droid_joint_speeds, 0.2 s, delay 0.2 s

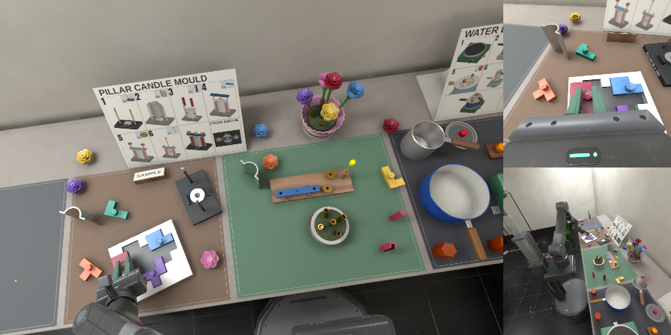R joints -70 56 74 106 -39 108, 393 561 879, 74 24 -63, 31 -95 0, 17. Torso joints 478. Base. Camera 276 182 1775, 36 -1 -93, -14 -99 -4

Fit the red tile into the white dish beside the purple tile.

[0.00, 0.12, -0.04, -0.10, 0.02, 0.13, 1.00, 0.000, 0.000, 0.000, 0.00]
